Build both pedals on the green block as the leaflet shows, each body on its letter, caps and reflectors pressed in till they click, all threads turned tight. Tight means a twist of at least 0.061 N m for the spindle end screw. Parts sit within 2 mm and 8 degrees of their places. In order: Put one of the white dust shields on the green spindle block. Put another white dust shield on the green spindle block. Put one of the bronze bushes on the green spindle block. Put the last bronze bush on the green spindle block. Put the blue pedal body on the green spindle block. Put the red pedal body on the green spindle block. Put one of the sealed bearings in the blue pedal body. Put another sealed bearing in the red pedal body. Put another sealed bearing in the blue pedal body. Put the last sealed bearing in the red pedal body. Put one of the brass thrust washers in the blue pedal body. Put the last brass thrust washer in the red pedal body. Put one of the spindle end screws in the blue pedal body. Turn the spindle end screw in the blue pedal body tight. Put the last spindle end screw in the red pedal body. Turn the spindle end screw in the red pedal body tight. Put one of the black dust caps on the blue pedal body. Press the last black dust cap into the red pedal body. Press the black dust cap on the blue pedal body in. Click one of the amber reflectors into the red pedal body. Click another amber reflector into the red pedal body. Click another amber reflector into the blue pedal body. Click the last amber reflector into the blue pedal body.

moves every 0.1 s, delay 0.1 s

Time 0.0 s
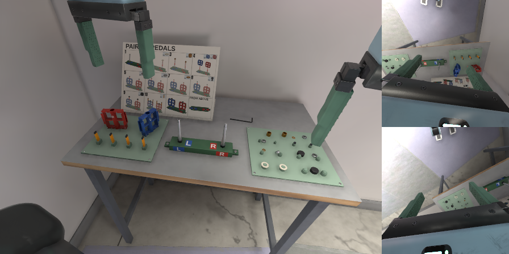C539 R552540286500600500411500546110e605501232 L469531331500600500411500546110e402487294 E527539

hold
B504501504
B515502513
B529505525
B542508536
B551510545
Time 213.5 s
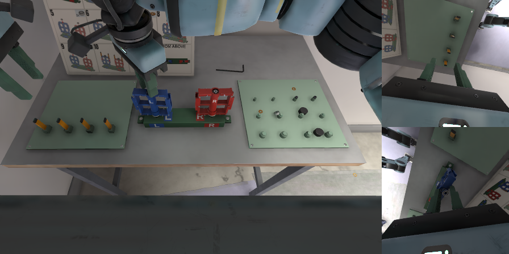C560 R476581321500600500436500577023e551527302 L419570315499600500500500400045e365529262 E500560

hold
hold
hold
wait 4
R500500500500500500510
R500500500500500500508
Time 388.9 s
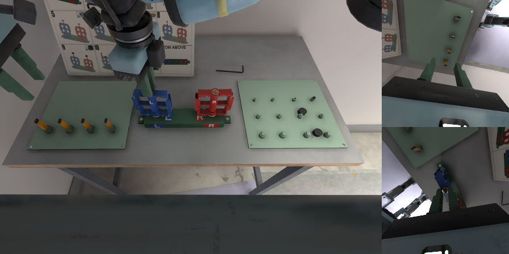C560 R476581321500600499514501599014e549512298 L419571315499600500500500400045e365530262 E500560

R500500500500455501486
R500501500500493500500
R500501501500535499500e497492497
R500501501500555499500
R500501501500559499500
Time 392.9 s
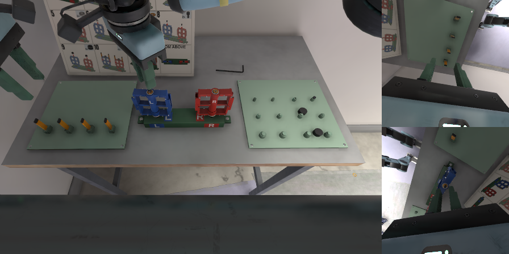C560 R476574321500600499435501576018e550514299 L419571315499600500500500400045e365529262 E500560

R500505499
R500509500
R499511500
R499511499
R500509499
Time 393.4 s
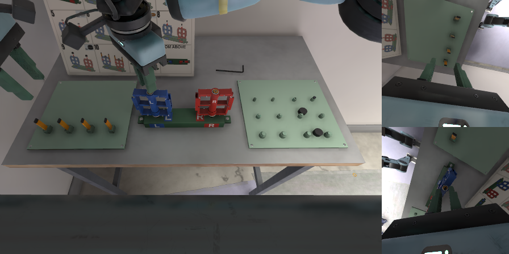C560 R476578321500600499435501576018e550516300 L419571315499600500500500400045e365529262 E500560

R500506500
hold
hold
R500500500500500500481
hold
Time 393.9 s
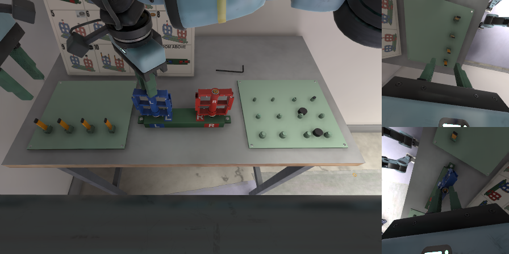C560 R476581320500600499435501576018e550517300 L419571315499600500500500400045e365529262 E500560

hold
hold
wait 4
R500500500500508500500e499496499
R500500500500516500500
R500500500500519500500
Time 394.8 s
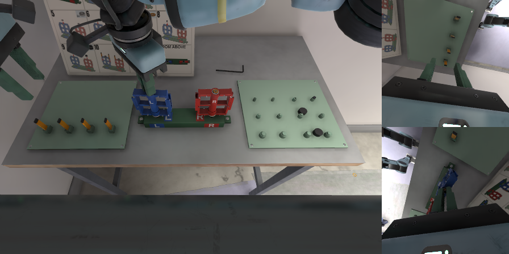C560 R476581320500600499439501579007e550517300 L419571315499600500500500400045e365529262 E500560

R500500500500518499500
R500500500500513499500
R500501500500509500500
R500501500500507500500
R500501500500506500500
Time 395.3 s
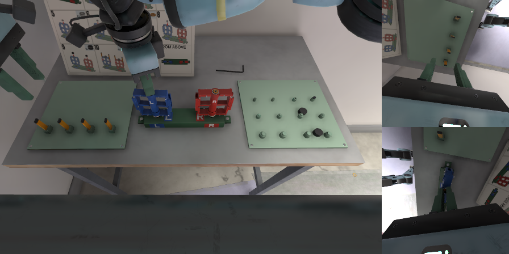C560 R476581320501600499463501593007e549516300 L419571315499600500500500400045e365529262 E500560

R500500500500505500500
R501500500500506500500
R501500500500511500500
R500501500500516499500
R500501500500518499500
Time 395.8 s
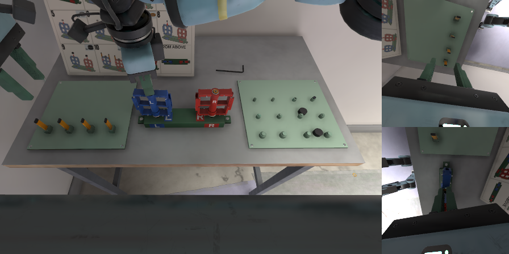C560 R476581320500600499476501597007e550515299 L419571315499600500500500400045e365529262 E500560

R500501499499519500500
R500501499499519500500e498494498
R501501499500518500500
R500500500500498500500
hold
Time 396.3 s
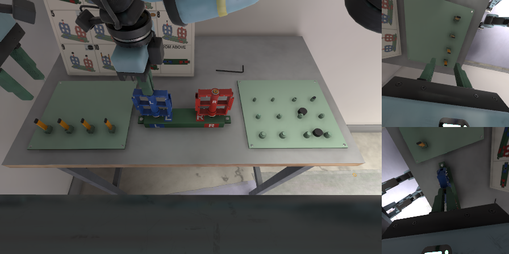C560 R476581321500600499511501599007e549512298 L419571315499600500500500400045e365529262 E500560

hold
hold
hold
R500500500500500500512
hold
hold
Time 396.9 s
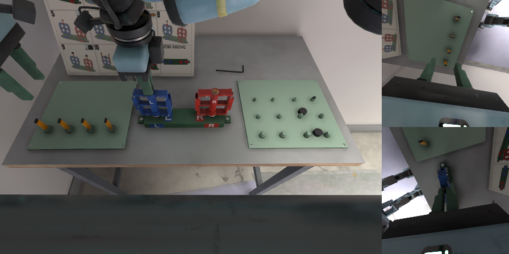C560 R476581321500600499503501600011e549513299 L419571315499600500500500400045e365529262 E500560

hold
R500499500500499500500
R500495500500485500500
R500490500500466501500
R500487500500456501500
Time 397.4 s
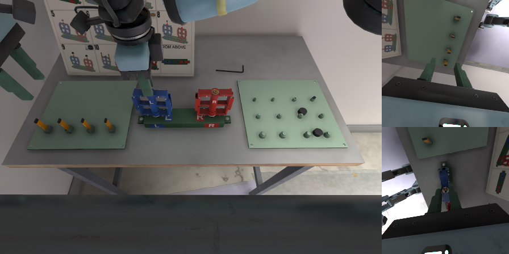C560 R476579321500600499487501599018e549513299 L419571315499600500500500400045e365529262 E500560

R501487500500455501500
R500491500500469500500
R500496500500487500500
hold
hold
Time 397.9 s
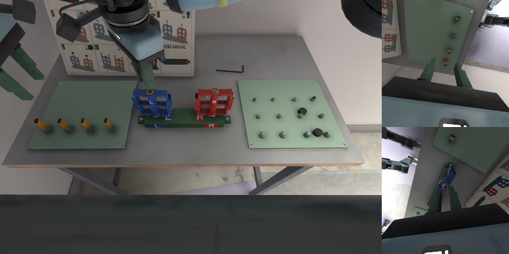C560 R476574321500600499437501578018e550514299 L419571315499600500500500400045e365529262 E500560

R507501501
R516502503
R529502505
R539502506
R546503506e543496499
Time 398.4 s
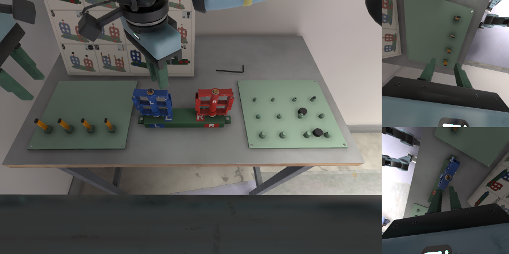C560 R485575322500600499438501578018e557514300 L419571315500600500500500400045e365529262 E500560

R548504506
R549503507500500500500
R549503507
R549503507
R549504506500499500500
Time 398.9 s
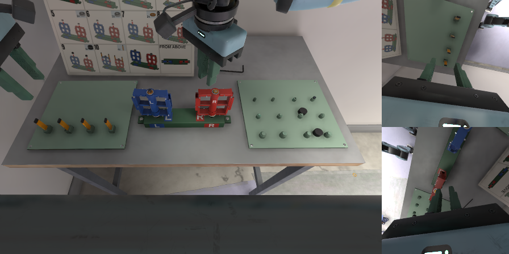C560 R511577326500600499438501578018e581514298 L419571315500600500500500400045e365529262 E500560

R548505506e539504487
R548507507e536502485
R547510507501500499500
R546515506
R545517506
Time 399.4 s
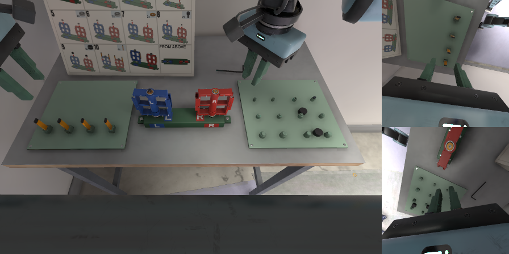C560 R537581329500600500437500577018e602517291 L419571315500600500500500400045e365529262 E500560

R545519507
R545519507500500500500
R545519506e526510481
R545519506e523510482
R545519507e520511483
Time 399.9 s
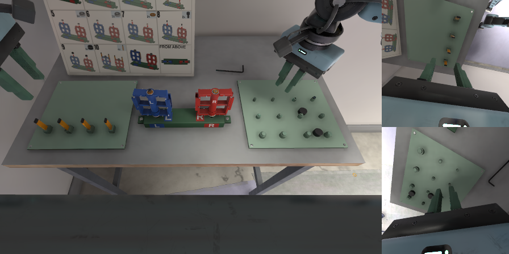C560 R562591333500600500437500577018e617524282 L419571315500600500500500400045e365530262 E500560

R545519507500499500500e519510483
R544519506
R541518506
R537518505
R526514504
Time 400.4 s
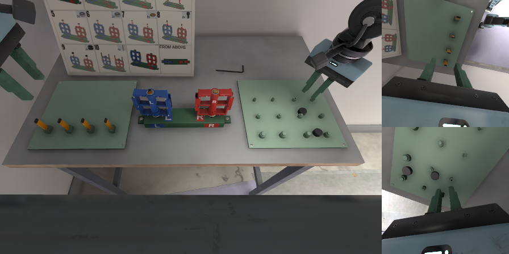C560 R585601336499600499436500577018e627530273 L419571315499600500500500400045e365529262 E500560

R515512502
R506508501
R501505500
hold
R500501500
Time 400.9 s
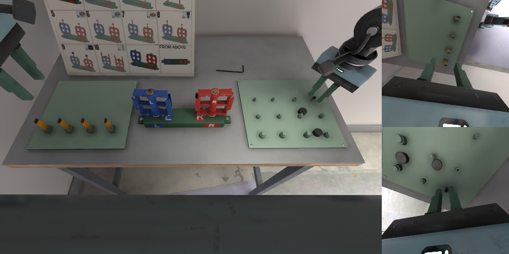C560 R591606337500600500436500577018e628533271 L419571315499600500500500400045e365529262 E500560

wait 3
R500500501
R499501502501500500500
R499502502
R499503501
hold
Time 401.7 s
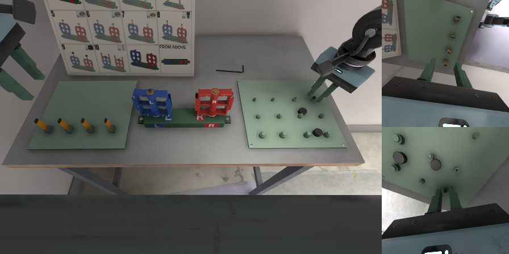C560 R591607337500600501436499577018e628533272 L419571315499600500500500400045e365529262 E500560

R500502500
hold
hold
R500500500500499499482
hold
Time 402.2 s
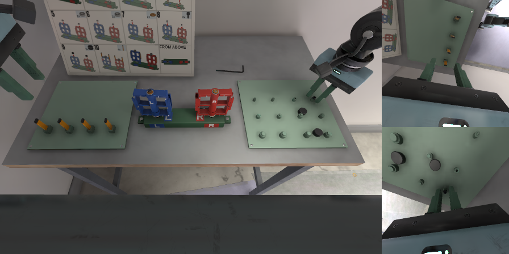C560 R591608337500600501436499577018e628534272 L419571315499600500500500400045e365529262 E500560

R500500500500500500500
hold
hold
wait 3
R500497500
R500494500
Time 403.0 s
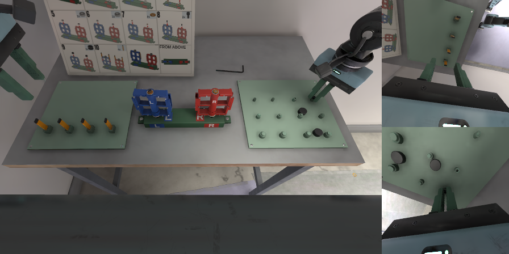C560 R591608337500600500436500576007e628534272 L419571315499600500500500400045e365529262 E500560

R500491500
R499488500
R495487499
R489487498e497491503
R477486496
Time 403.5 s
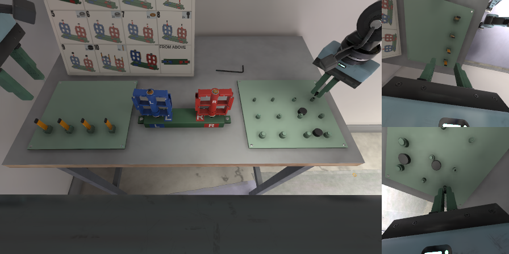C560 R589602337500600501436500577007e628532271 L419571315499600500500500400045e365529262 E500560

R466484494
R457482492
R453481491
R452480491e481487517
R452480491e479484517
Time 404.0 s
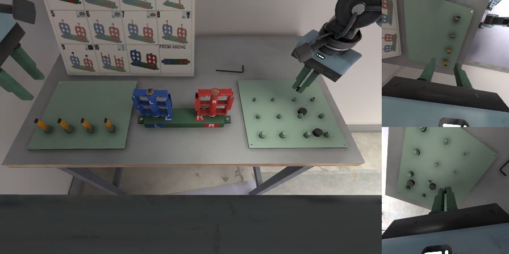C560 R568593333500600501436500577007e623527277 L419571315499600500500500400045e365529262 E500560

R452480491
R452481491
R453481491
R453480490
R452480491e467484516
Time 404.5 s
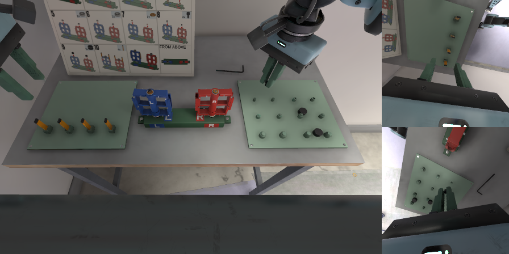C560 R543582328500600501436500577007e610520287 L419571315499600500500500400045e365529262 E500560

R452482491e465485515
R455485491e466488513
R460488492e469492511
R471493494e477496508
R482500496e486499505
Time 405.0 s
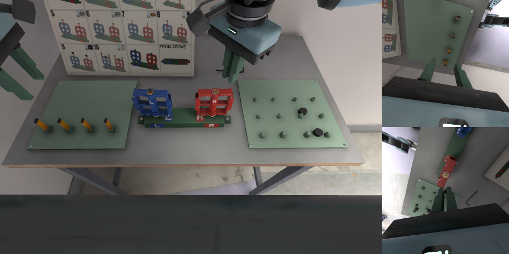C560 R519573324500600501436500577007e592513294 L419571315499600500500500400045e365529262 E500560

R492504498e493499502
R497504499e498501501
R499502499
R500501500
hold
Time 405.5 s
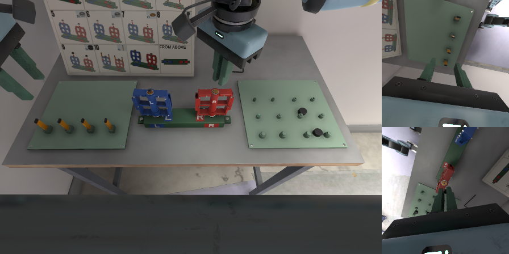C560 R515575323500600501436499577007e588513296 L419571315499600500500500400045e365529262 E500560

R500501500
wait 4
R500500499
R499501499
R498503499
R498504498
